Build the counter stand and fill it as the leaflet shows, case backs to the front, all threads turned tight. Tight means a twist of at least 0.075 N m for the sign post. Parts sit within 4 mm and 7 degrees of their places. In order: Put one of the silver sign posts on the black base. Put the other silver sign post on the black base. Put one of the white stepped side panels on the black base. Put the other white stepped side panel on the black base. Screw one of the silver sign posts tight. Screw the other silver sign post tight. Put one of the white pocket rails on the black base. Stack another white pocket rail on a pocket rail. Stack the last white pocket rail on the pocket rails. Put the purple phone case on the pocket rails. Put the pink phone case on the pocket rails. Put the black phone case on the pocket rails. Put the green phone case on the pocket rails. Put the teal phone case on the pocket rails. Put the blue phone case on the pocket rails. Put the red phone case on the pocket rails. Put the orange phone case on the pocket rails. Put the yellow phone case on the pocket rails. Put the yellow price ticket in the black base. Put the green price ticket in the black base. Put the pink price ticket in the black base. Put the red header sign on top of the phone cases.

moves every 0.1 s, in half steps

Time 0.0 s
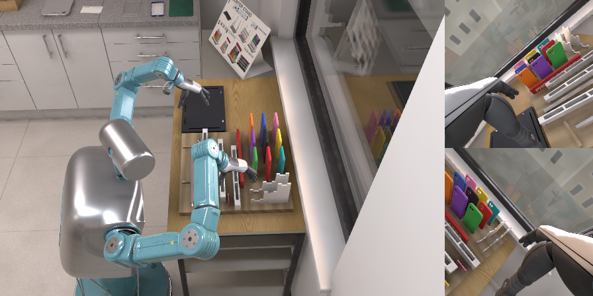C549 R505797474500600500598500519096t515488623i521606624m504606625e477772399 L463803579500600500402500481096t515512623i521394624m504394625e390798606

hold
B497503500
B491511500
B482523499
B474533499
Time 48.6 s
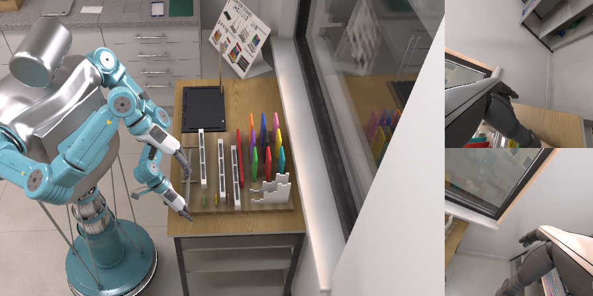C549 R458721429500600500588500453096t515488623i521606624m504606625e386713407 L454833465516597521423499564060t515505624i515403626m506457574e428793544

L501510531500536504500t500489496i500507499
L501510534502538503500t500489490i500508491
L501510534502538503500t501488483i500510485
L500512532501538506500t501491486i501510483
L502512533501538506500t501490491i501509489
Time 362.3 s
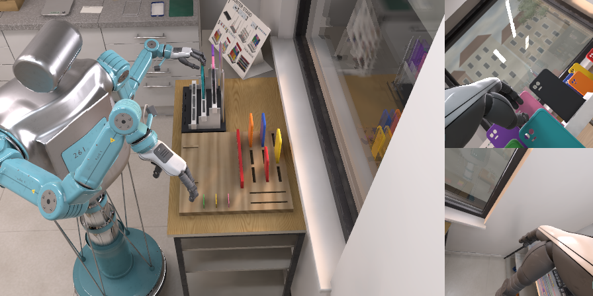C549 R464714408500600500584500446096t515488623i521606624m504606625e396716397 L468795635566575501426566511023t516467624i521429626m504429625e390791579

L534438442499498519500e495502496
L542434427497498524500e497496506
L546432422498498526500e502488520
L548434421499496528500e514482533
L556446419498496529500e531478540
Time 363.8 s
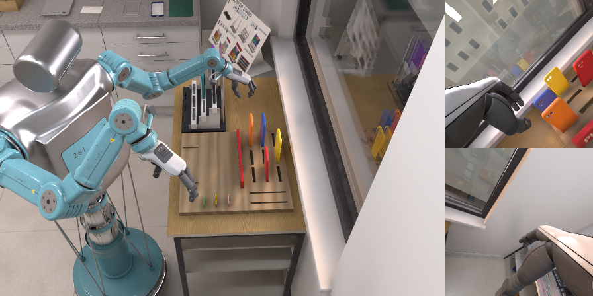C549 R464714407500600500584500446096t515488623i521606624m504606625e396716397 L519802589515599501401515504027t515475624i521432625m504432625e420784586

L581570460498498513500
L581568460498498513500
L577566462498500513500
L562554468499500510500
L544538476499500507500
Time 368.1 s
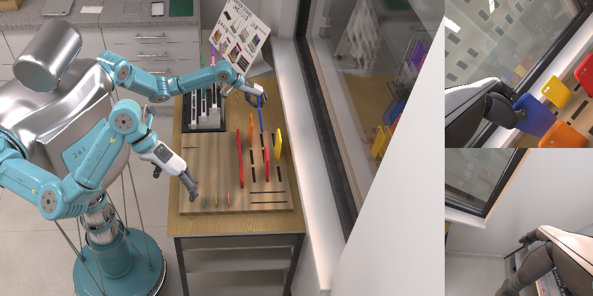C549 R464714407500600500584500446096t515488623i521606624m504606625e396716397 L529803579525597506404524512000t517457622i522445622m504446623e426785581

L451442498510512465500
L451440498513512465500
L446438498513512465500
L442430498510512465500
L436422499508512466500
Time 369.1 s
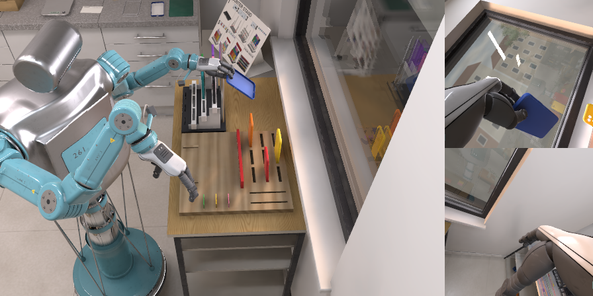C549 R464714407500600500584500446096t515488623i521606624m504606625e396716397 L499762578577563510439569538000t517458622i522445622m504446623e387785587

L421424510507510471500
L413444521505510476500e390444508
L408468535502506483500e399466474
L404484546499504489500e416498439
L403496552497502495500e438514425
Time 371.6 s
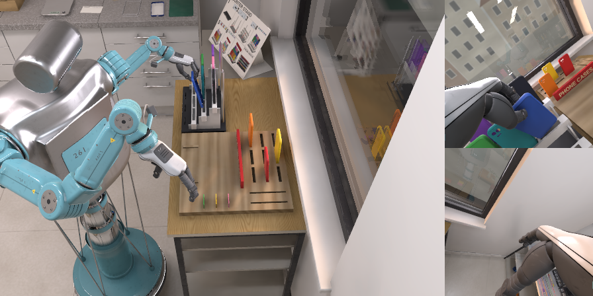C549 R464714407500600500584500446096t515488623i521606624m504606625e396716397 L460801618532594485406533503000t517458622i522445622m504446623e373784583

L500504500500500500500
hold
hold
hold
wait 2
L498502501499504494500
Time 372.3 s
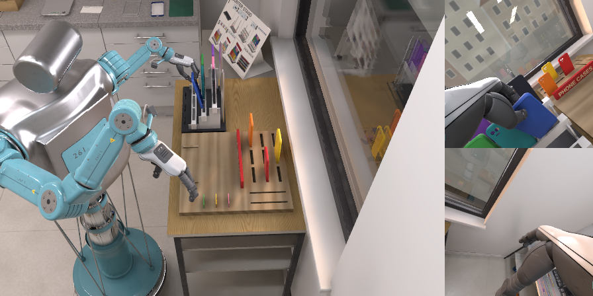C549 R464714407500600500584500446096t515488623i521606624m504606625e396716397 L460801618532593485406533504000t517458622i522445622m504446623e373784583

L498506501498510488500
L500510500499508489500
L500512500
L493508499
L487502501501500502500
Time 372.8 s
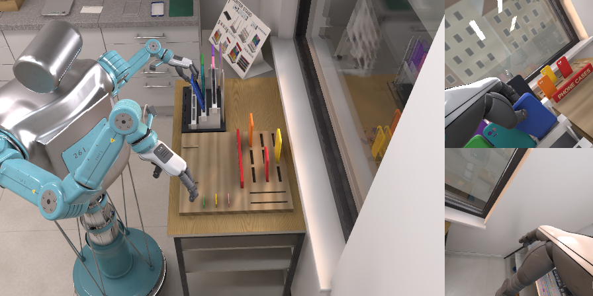C549 R464714407500600500584500446096t515488623i521606624m504606625e396716397 L460803618537591483408539508000t517458622i522445622m504446623e373785581

L498498501500500509500
L515498503500500516500
L527498503499500519500
L527498503499500519500
L524498505500500516500
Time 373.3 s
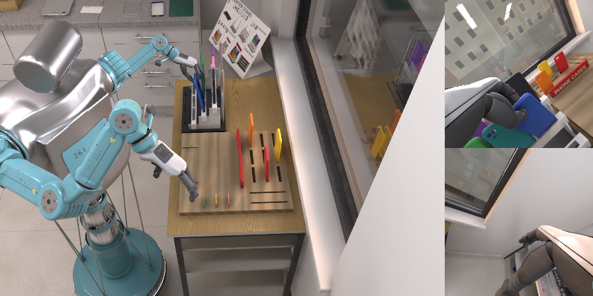C549 R464714407500600500584500446096t515488623i521606624m504606625e396716397 L463803619524595482404525508000t517458622i522445622m504446623e376782587

L523498508500500516500
L522500511500500516500
L520500507501500513500
L514502497507500508500
L507504484514500504500
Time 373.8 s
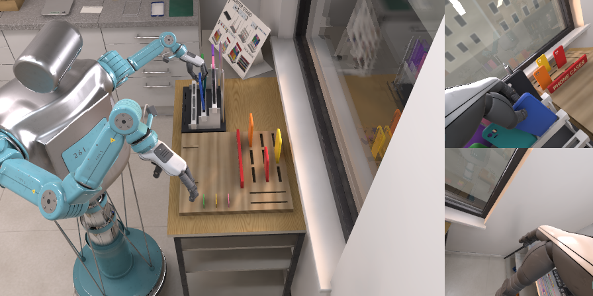C549 R464714407500600500584500446096t515488623i521606624m504606625e396716397 L468803620513598485401514508000t517458622i522445622m504447623e381778594

L503506477517498502500
L503506476516498500500
L503506477516500500500
L504508479513500499500
L500514484507500496500
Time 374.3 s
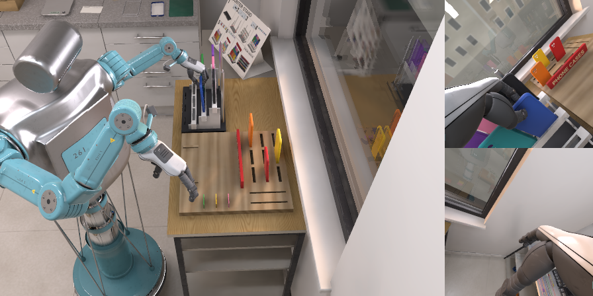C549 R464714407500600500584500446096t515488623i521606624m504606625e396716397 L469805615513599498401513509000t517458622i522445622m504447623e378780590

L495518491500500496500
L496514497498500497500
hold
hold
hold
Lt499500501i499497500m500497500
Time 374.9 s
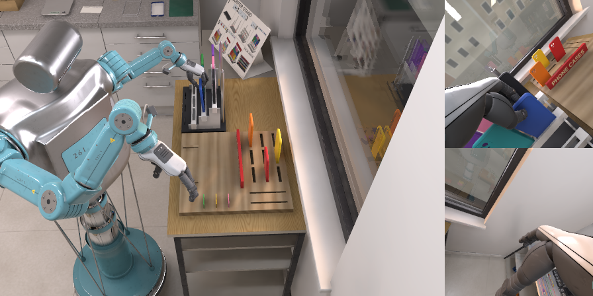C549 R464714407500600500584500446096t515488623i521606624m504606625e396716397 L468808614515599498402515509000t517458622i522445622m504447623e377782588

Lt499498501m501497500
Lm501497500
Lt499499501i499497500m501497500
Lt498503502i499497500m500497500
Lt498507502m499497500
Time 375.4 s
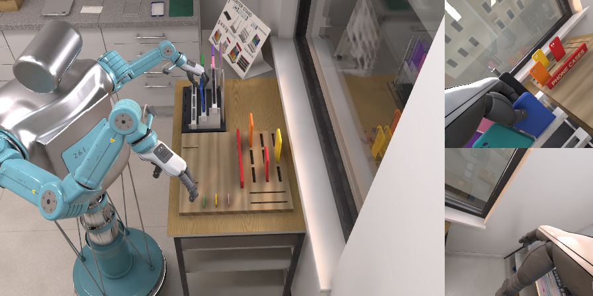C549 R464714407500600500584500446096t515488623i521606624m504606625e396716397 L468808614515599498402515509001t516457623i521440622m505442624e377782588

Li500497500m499497500
Lt500503500i501495501m500497500
Lt501500500i501494502m500497500
Li501494502m500496501
Li500494501m500496501
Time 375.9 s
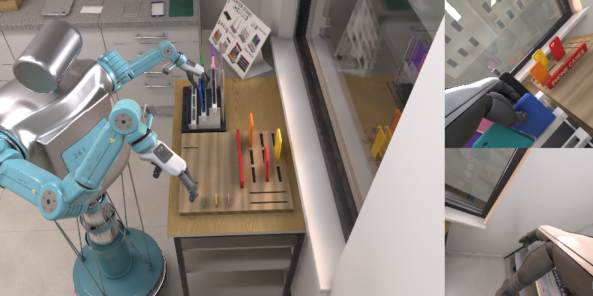C549 R464714407500600500584500446096t515488623i521606624m504606625e396716397 L468808614515599498402515509013t515463625i521432624m504437624e377782588

Li500494501m500496501
Li500494501m500496501
L498498501501500493500m500496501
L498494501500500479500m500496500
L496490500500500468500m500496500
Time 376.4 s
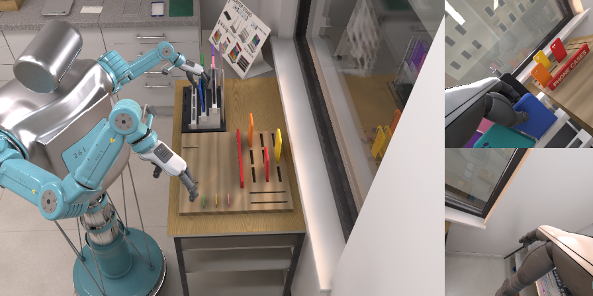C549 R464714407500600500584500446096t515488623i521606624m504606625e396716397 L468807614521598498403521509019t516462625i521425625m504431625e375783586

L496488500501500465500m500496500
L496488500501500465500m500497500
L497488499501500465500
L502490499500500463500m500499500
L507492501500500463500
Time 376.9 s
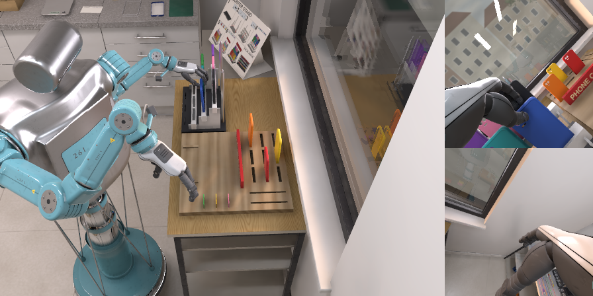C549 R464714407500600500584500446096t515488623i521606624m504606625e396716397 L469803614551586499414551509022t516462625i521425625m504426625e372789574

L512496500499500466500
L516500500500500470500
L516502500500500479500
L510502501501500490500
L498500501
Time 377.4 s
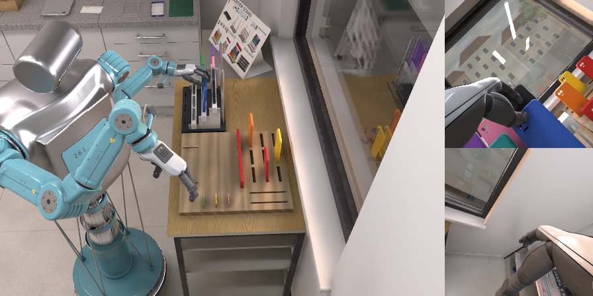C549 R464714407500600500584500446096t515488623i521606624m504606625e396716397 L473803614569573499428568510022t516462625i521425625m504426625e377794567

L486498499
L481496499
L483496498
L486494499
L489492501
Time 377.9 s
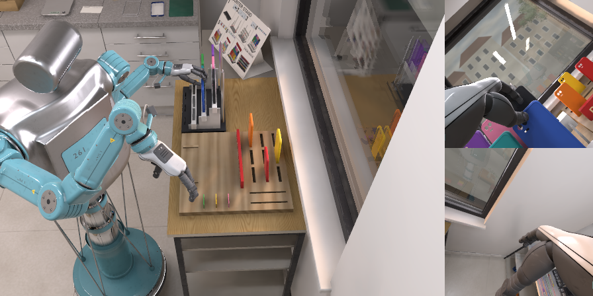C549 R464714407500600500584500446096t515488623i521606624m504606625e396716397 L469802614569573499428568510022t516462625i521425625m504426625e374793566

L494486501
L496478500
L497480499
L499488498
hold
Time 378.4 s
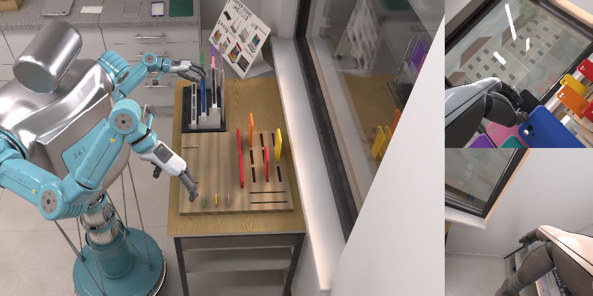C549 R464714407500600500584500446096t515488623i521606624m504606625e396716397 L468798614569573499428568510022t516462625i521425625m504426625e373792567

hold
hold
hold
L499494487497506506500t499512499i500507500m500506500
L499486469494512515500
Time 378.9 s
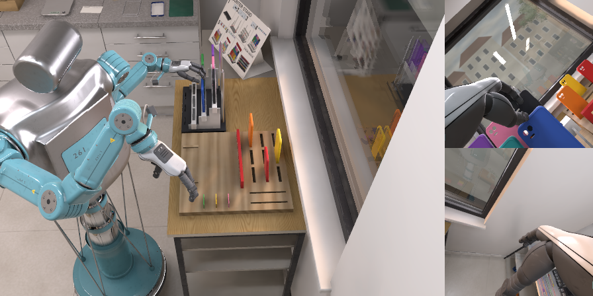C549 R464714407500600500584500446096t515488623i521606624m504606625e396716397 L468797613567574498427567510022t515464625i521426625m504427625e372792567

L499488453494516522500
L497496442491520525500
L501500436489522529500
L507502434489524529500
L521506431491522530500
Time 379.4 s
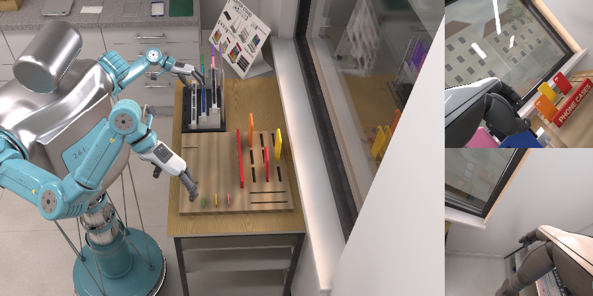C549 R464714407500600500584500446096t515488623i521606624m504606625e396716397 L467796597547586481416550520027t514474624i521432625m504432625e369786576

L536512429491522530500
L560516430495518528500e563496543
L577522432497514527500
L585522430499510523500
L585522430503506521500
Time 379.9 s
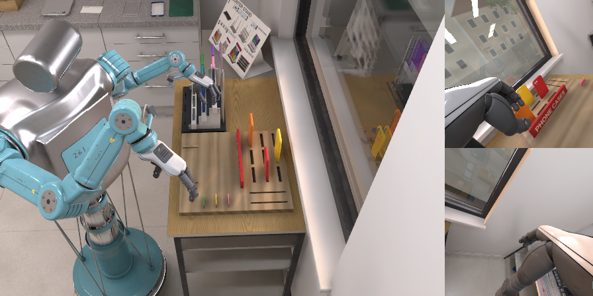C549 R464714407500600500584500446096t515488623i521606624m504606625e396716397 L480801581523593472410531530027t514474624i521432625m504432625e385785587

L584522428505502518500
L584524428509500516500
L584524428512498514500
L584522428513494511500e598502482
L583522427516490507500e594504468
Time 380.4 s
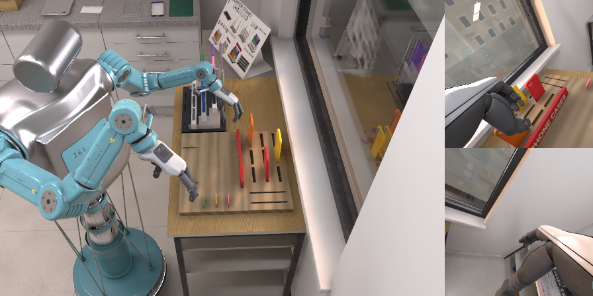C549 R464714407500600500584500446096t515488623i521606624m504606625e396716397 L504808561506598480406512532027t514474624i521432625m504432625e411785588

L583524427519488505500e594504459
L582524425523486503500e593502448
L582524425524484503500e589500434
L580524426527480499500
L576524428530478497500
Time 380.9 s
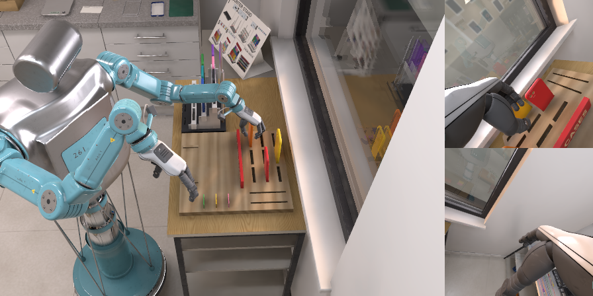C549 R464714407500600500584500446096t515488623i521606624m504606625e396716397 L525814543503600501402503520027t514474624i521432625m504432625e435784574

L570522429529478495500
L566520434529480495500
L552516446523484496500
L535512460516490496500
L517508477508496498500
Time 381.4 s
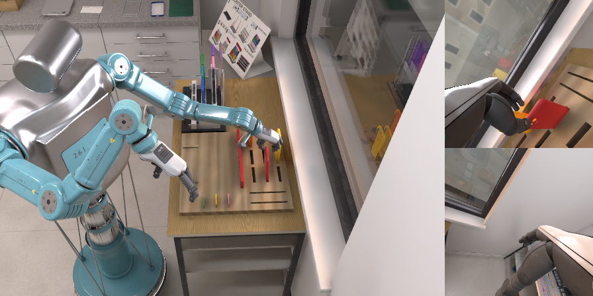C549 R464714407500600500584500446096t515488623i521606624m504606625e396716397 L540819530504597524400503504027t514474624i521432625m504432625e450781552

L504504491503498498500
hold
hold
hold
hold
hold
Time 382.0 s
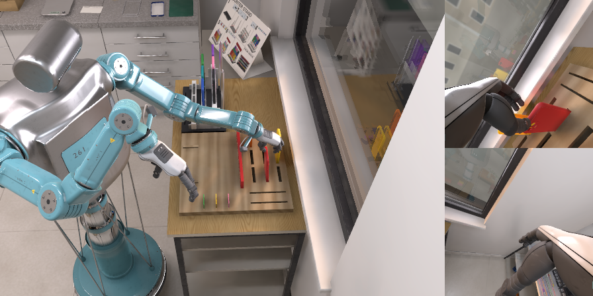C549 R464714407500600500584500446096t515488623i521606624m504606625e396716397 L541819529504596526400504503027t514474624i521432625m504432625e450781551

L493500499500500496500
L488500500501500493500
L486500499500500491500
L488500500500500491500
L491500500500500496500
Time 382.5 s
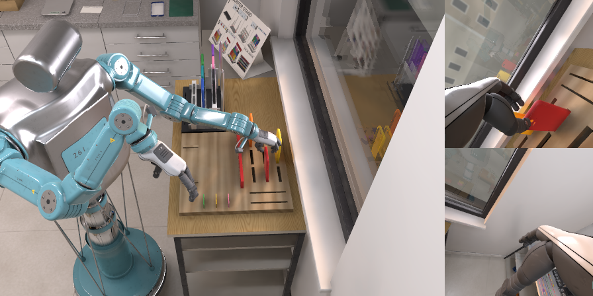C549 R464714407500600500584500446096t515488623i521606624m504606625e396716397 L538819529511596526401510503027t514474624i521432625m504432625e446784553

hold
hold
hold
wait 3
L500514500
L498526501
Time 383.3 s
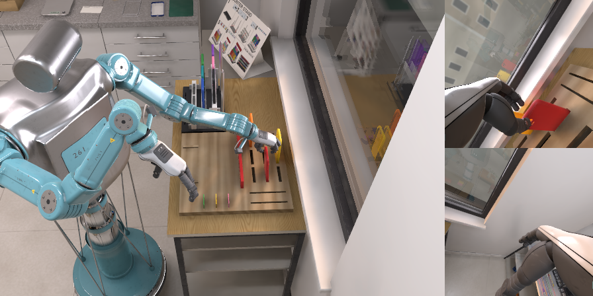C549 R464714407500600500584500446096t515488623i521606624m504606625e396716397 L538821529510596526401510503027t514474624i521432625m504432625e446784553

L496534500
L496530500
L495530498
L495528498
L497518499
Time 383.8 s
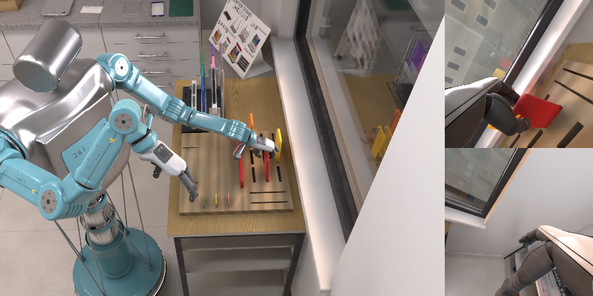C549 R464714407500600500584500446096t515488623i521606624m504606625e396716397 L537829529510596526401510503027t514474624i521432625m504432625e444786552

hold
L500500500
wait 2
Lt500498501i501503500m500503500
Lt501491499i501506499m500503501
Lt501490498
Lt502490498i500506498m500503500
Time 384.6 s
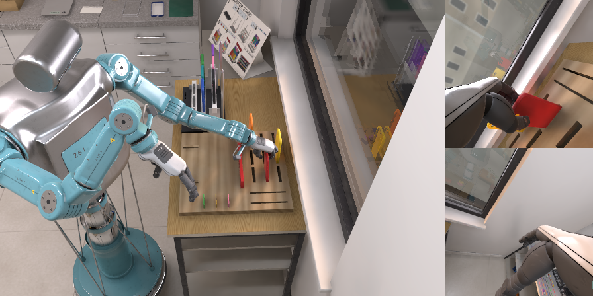C549 R464714407500600500584500446096t515488623i521606624m504606625e396716397 L537829529510596526401510503017t515468623i522437625m504435626e444786552

Lt502491498i500506498m500504499
Lt501492498i500506498m500505499
Lt501492498i500506498m500504499
Lt501493498i499506498m500504499
Lt501493498m500504499
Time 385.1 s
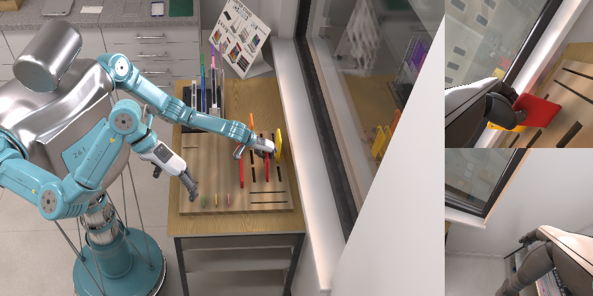C549 R464714407500600500584500446096t515488623i521606624m504606625e396716397 L537829529510596526401510503000t517457621i522444622m504441625e444786552

Li499505498m500504499
Lm500504499
Lm500504499
Lm500504499
L500486500m501505498
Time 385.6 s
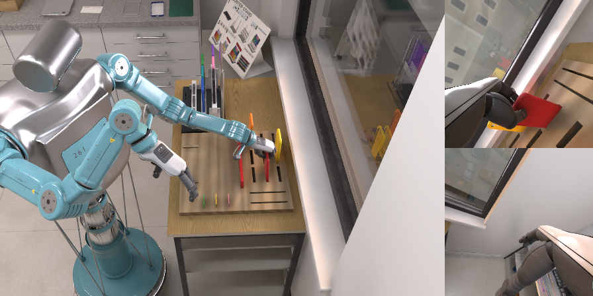C549 R464714407500600500584500446096t515488623i521606624m504606625e396716397 L537829529510596526401510503000t517457621i521444622m504445624e444786552

L500462500
L497440502498500501500
L490428506495502503500
L474432515487502505500
L451448527474504507500
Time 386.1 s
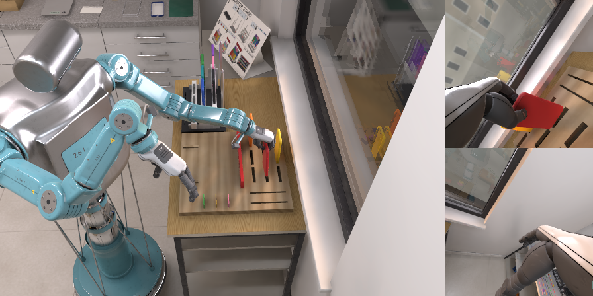C549 R464714407500600500584500446096t515488623i521606624m504606625e396716397 L535816529510597523400509504000t517457622i521444622m505446624e444785557

L437462535466506512500
L430468539464506513500
L428470540464506513500
L426472539461506512500
L419470543461506512500
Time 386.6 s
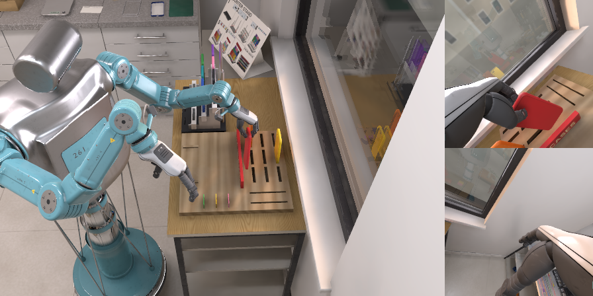C549 R464714407500600500584500446096t515488623i521606624m504606625e396716397 L516806538500599489400501508000t517457622i521444622m505446623e431788571

L412468547464506513500
L405466548466506512500
L402466550467504511500
L401466548472504511500
L401466548475504509500
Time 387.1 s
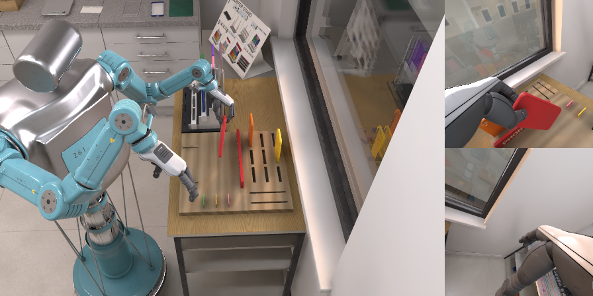C549 R464714407500600500584500446096t515488623i521606624m504606625e396716397 L491796549491592461401495513000t517457622i521444622m505446623e412790579

L402468550479502507500
L404470553484502504500
L412478565e420484529
L429492583497500499500e423476534
L448506600501498497500e437478523
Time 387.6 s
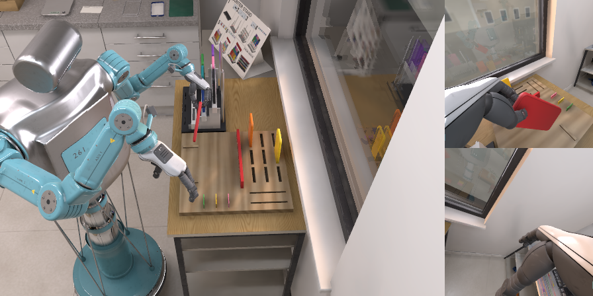C549 R464714407500600500584500446096t515488623i521606624m504606625e396716397 L469790562488587452401495516000t517457622i521444622m505446623e392788584

L464516607507496496500e457484513
L472522607511496496500
L477526607512496493500
L478524608514496492500
L475524608520496491500
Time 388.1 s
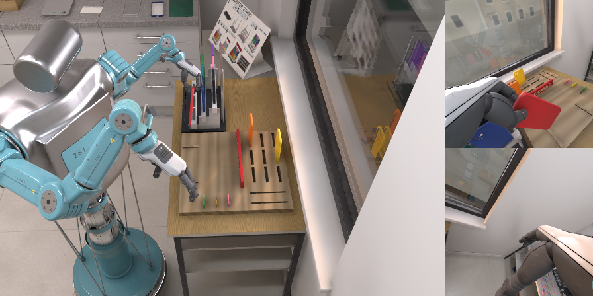C549 R464714407500600500584500446096t515488623i521606624m504606625e396716397 L460795592495591459401500512000t517457622i521444622m505446623e383784587

L476522605525494488500
L476524605529492486500
L476522600533492486500
L476522596535492485500
L478520588537490484500
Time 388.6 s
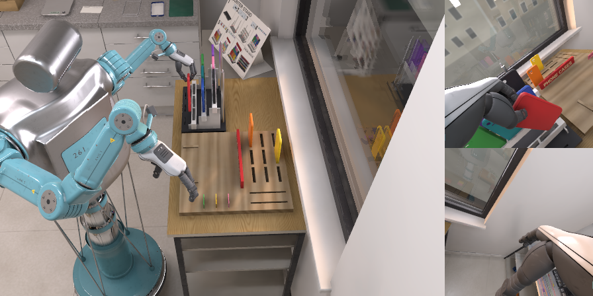C549 R464714407500600500584500446096t515488623i521606624m504606625e396716397 L454801620508598484401510507000t517457622i521444622m505446623e378782588

L480520580537490484500
L482518574537492484500e497520474
L483516569535492485500e504524470
L485516563534490483500
L484518562536490482500
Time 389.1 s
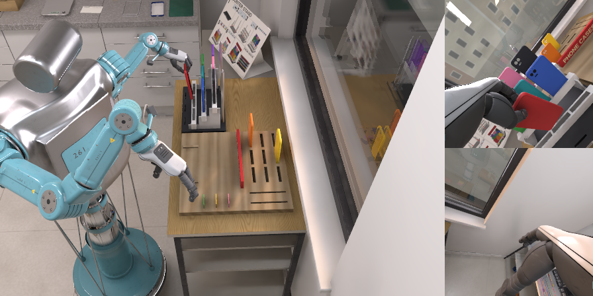C549 R464714407500600500584500446096t515488623i521606624m504606625e396716397 L450806641523596517403522504000t517457622i521444622m505446623e376786582

L484520562535492485500
L486520561533492486500
L490524547526494490500
L493536524515496494500
L498532508507498496500
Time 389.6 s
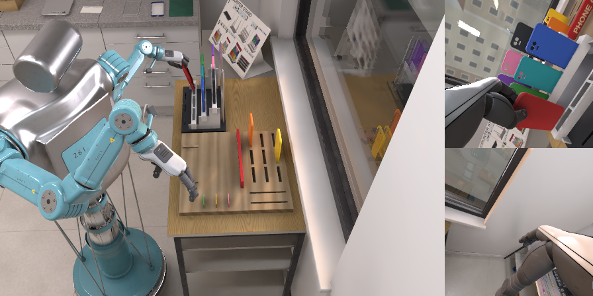C549 R464714407500600500584500446096t515488623i521606624m504606625e396716397 L447811654530586540405531505000t517457622i521444622m505446623e377789577

hold
hold
L500500500
hold
hold
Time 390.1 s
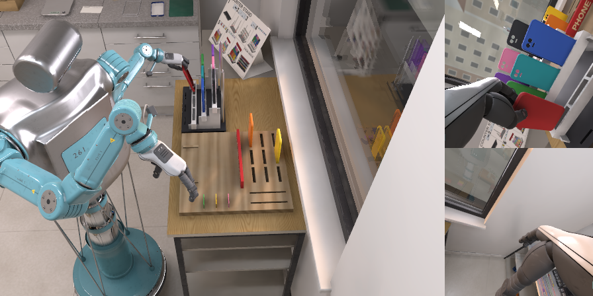C549 R464714407500600500584500446096t515488623i521606624m504606625e396716397 L447814655531585542405532505000t517457622i521444622m505446623e378790576

hold
hold
L498504501503510498500
L497506502506518494500
L497508502504514495500
L497510499
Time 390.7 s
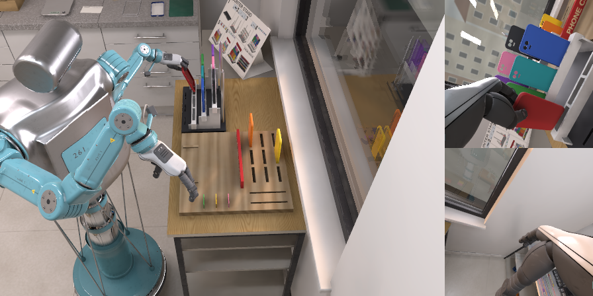C549 R464714407500600500584500446096t515488623i521606624m504606625e396716397 L446815655537583541407534514000t517457622i521444622m505446623e378789577

L492508498
L488504500
L500500500499500507500
L515498498500502516500
L526496497501502518500
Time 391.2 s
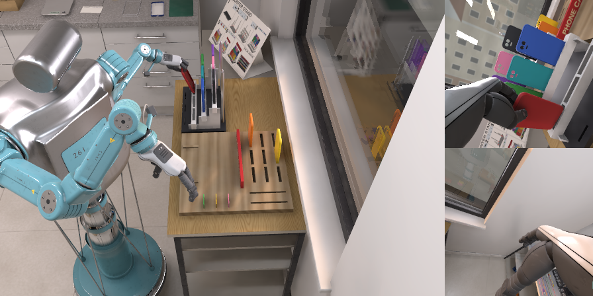C549 R463714407500600500584500446096t515488623i521606624m504606625e396716397 L446816655533585541406529515000t518457622i521444622m505446623e377788578

L526496497499500519500
L525498495500498516500
L524498494500500516500
L523500492499500514500
L519500494499500514500
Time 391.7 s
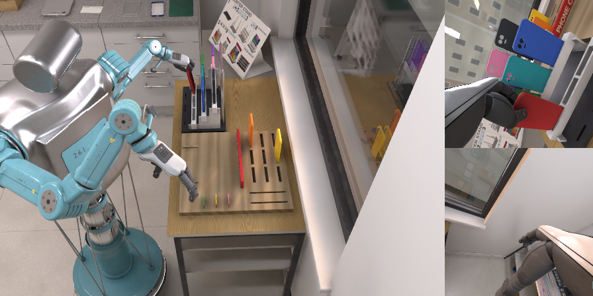C549 R464714407500600500584500446096t515488623i521606624m504606625e396716397 L452816653520589541402515514000t518457622i521444622m505446623e380786583

L512502505493500508500
L506502515489502504500
L503504521485502502500
L502506524484500500500
L502506524484500500500
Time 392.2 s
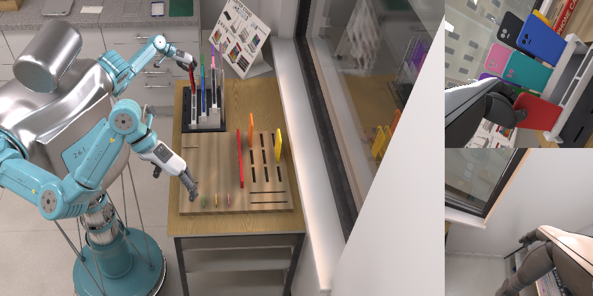C549 R464714407500600500584500446096t515488623i521606624m504606625e396716397 L454817657516594531402512514000t518457622i521444622m505446623e384782590

L502506520486500499500
L501512513494500497500
L497518506500500496500
L497514502503500496500
L497506499
